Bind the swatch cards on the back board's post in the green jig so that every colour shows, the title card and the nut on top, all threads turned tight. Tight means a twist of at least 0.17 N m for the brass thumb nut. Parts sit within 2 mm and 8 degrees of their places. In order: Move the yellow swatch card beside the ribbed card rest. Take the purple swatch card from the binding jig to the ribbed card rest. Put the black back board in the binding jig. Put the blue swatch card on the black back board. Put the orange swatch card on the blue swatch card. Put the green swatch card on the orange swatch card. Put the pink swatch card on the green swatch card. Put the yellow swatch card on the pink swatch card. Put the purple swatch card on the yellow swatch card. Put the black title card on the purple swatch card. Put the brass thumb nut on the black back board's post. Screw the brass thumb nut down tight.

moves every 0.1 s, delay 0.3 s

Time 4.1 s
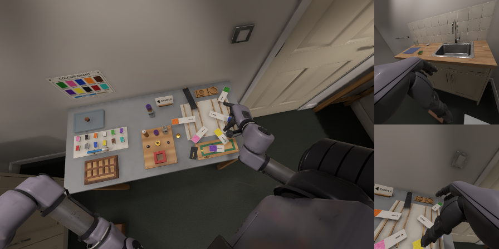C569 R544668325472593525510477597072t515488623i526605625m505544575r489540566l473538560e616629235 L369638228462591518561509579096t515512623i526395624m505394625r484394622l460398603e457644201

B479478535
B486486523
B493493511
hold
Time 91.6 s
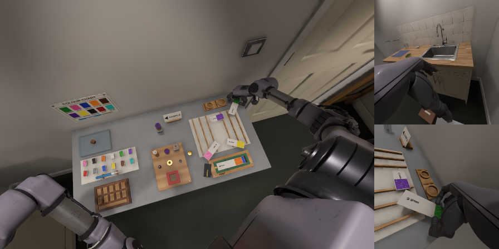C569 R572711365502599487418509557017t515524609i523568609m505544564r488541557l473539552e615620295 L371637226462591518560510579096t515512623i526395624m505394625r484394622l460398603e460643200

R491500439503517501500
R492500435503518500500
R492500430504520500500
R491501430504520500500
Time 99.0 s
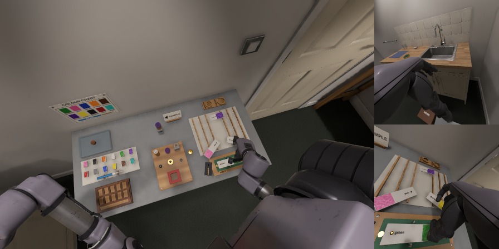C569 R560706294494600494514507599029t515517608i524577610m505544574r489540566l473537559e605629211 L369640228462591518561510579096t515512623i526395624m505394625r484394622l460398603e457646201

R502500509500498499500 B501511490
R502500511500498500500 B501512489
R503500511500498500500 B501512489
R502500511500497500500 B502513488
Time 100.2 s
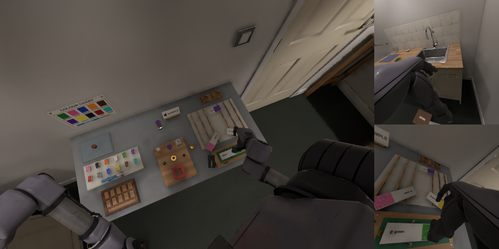C568 R562705307495600494504507600029t515517608i524577610m505544574r489540566l473537559e615627228 L367638228462591518561510578096t515512623i526395624m505394625r484394622l460398603e455644202

R501500515500497500500 B502518484
R502500515500497500500 B502518483
R501500515500497500500 B502518483
R501499516500496500500 B502518483
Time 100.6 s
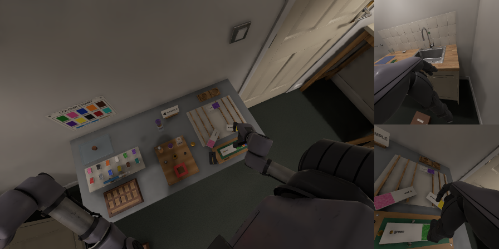C569 R565706314495600494501506600029t515517608i524577610m505544574r489540566l473537559e620629236 L369640230462591518562510578096t515512623i526395624m505394625r484394622l460398603e457646203

R500500515500496500500 B502518483
R501500517500497500500 B502518483
R501500516500497500500 B502519483
R501500515500497500500 B502519483
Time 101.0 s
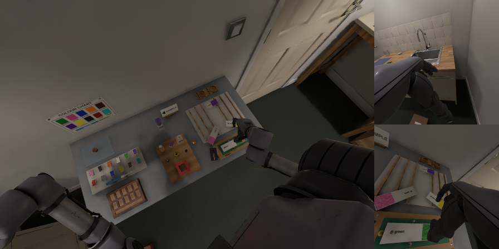C568 R565705320495600493496507600029t515517608i524577610m505544574r489540566l473537559e623626244 L369638232462591518562510578096t515512623i526395624m505394625r484394622l460398603e457645204

R500500515501497500500 B503518483
R500500516501497500500 B503518483
R499500516500496500500 B502518483
R499500515500496499500 B502518483
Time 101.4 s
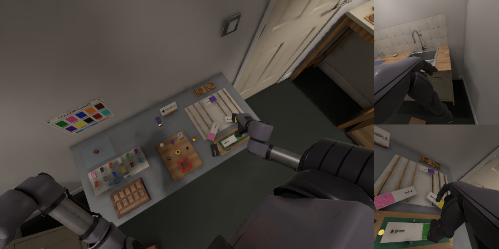C569 R558706323496600493490507599029t515517608i524577610m505544574r489540566l473537559e618626249 L362639226462591518561510578096t515512623i526395624m505394625r484394622l460398603e451646199

R500500516500497500500 B502518483
R499499516500497500500 B502518483
R499500514500497500500 B502517484
R499500514500497500500 B502517485
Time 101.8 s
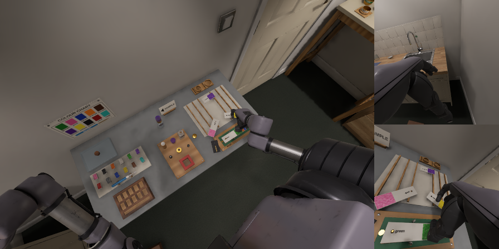C569 R566707337496600493486507599029t515517608i524577610m505544574r489540566l473537559e625626262 L369640234462591518562510578096t515512623i526395624m505394625r484394622l460398603e457646207

R498500515500497500500 B502517485
R498500514500497500500 B502516485
R499500513500497500500 B502515485
R499499513501497500500 B501515486
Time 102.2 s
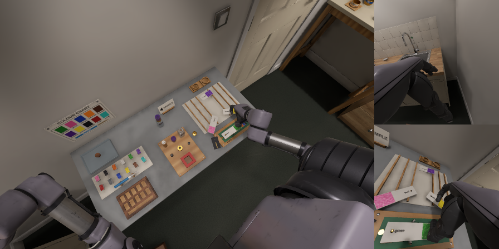C569 R564705340496600492482507598029t515517608i524577610m505544574r489540566l473537559e623624264 L367638231462591518562510578096t515512623i526395624m505394625r484394622l460398603e455645204

R499500512501497500500 B501515486
R498501511500498500500 B501514487
R498500512500498500500 B502513488
R498499512500498500500 B502513488
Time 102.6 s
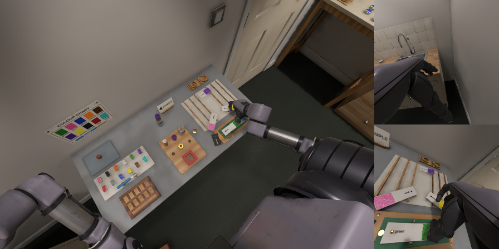C568 R563704341497600493477506597029t515517608i524577610m505544574r489540566l473537559e623624265 L368638225462591518561510578096t515512623i526395624m505394625r484394622l460398603e457644199

R498500510500498500500 B502513488
R498500509500498500500 B501512489
R499500509500498500500 B501511490
R499499509500498499500 B501510491
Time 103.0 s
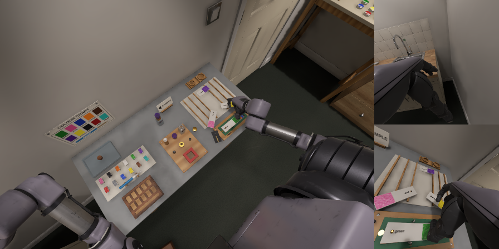C568 R560702349497600492472506596029t515517608i524577610m505544574r489540566l473537559e620622272 L368635226462591518560510579096t515512623i526395624m505394625r484394622l460398603e456642200

R499500508500498499500 B501509491
R498500507 B501508492
R499500506500499500500 B501507493
R499500505500499500500 B501507494
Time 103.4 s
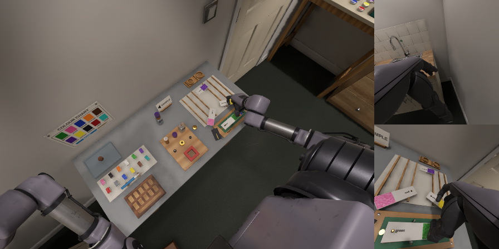C569 R565702350497600492471507596029t515517608i524577610m505544574r489540566l473537559e623623272 L371636226462591518561510578096t515512623i526395624m505394625r484394622l460398603e459642199

R499500505 B500506494
R499500504500499500500 B500505495
R500500504 B500504496
R500500503500499500500 B501504497
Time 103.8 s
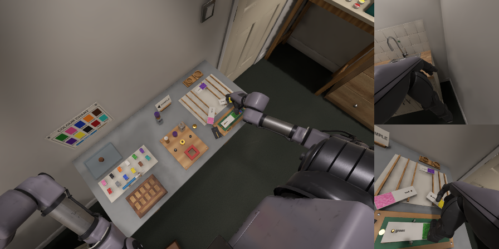C569 R562705357498600492469507595029t515517608i524577610m505544574r489540566l473537559e619627278 L369639229462591518561510579096t515512623i526395624m505394625r484394622l460398603e457645203

R499500502
B500502499
hold
hold
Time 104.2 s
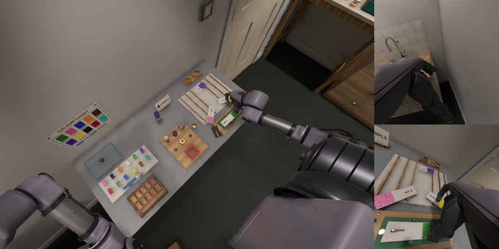C569 R561705359498600492467507594029t515517608i524577610m505544574r489540566l473537559e618627279 L369639229462591518561510579096t515512623i526395624m505394625r484394622l460398603e457645203

hold
hold
R500500500
hold
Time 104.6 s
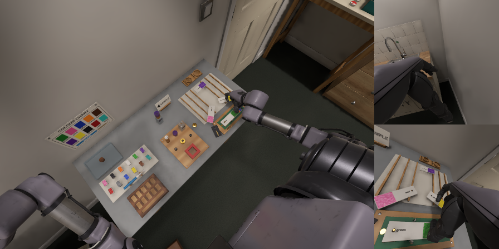C569 R559701360498600492467507594029t515517608i524577610m505544574r489540566l473537559e617623281 L367635230462591518561510579096t515512623i526395624m505394625r484394622l460398603e456641204

hold
R500495500
R500490500500501500500
R498487499500506500500
R495489498500513501500
R490496495500523502500
